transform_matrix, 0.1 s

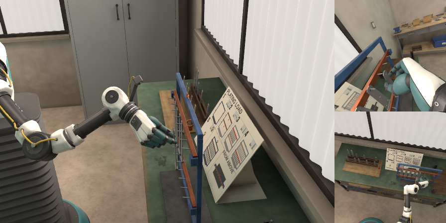R 549 -664 1095, 80 -24 -55, -28 -96 2, 9, tips 14 30 124, 15 63 125, 6 44 67, -10 42 59, -21 41 54. Base. Camera 229 -1470 1681, 31 81 -49, 93 -37 -3
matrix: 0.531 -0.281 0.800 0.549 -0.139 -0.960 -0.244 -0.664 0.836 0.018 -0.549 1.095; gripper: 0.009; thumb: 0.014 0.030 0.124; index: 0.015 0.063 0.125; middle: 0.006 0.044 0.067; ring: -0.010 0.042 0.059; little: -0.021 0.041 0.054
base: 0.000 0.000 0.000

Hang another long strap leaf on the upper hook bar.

matrix: 0.539 -0.280 0.795 0.548 -0.148 -0.960 -0.239 -0.663 0.829 0.011 -0.558 1.100; gripper: 0.000; thumb: 0.015 0.034 0.123; index: 0.016 0.059 0.124; ring: -0.010 0.041 0.060
